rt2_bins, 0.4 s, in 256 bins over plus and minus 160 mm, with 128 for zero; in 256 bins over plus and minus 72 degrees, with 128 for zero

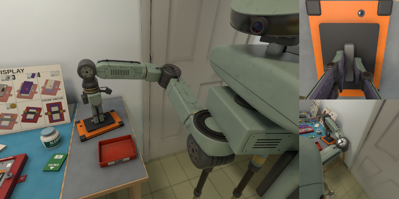R 662 -251 53, 0 0 -100, 52 -85 0, 15. Base. Camera 428 306 495, -3 -85 -52, -100 2 1

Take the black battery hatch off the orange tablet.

0 128 128 134 128 128 128 241 128 128 128
